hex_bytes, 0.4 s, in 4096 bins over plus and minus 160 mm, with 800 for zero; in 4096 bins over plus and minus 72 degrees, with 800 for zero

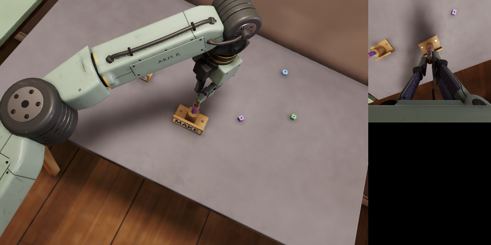R 159 651 392, 0 100 0, 65 0 -76, 11. Camera 818, 16 89 42, 98 -17 0

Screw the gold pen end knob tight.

7F28047FF7FB8015D5C9B
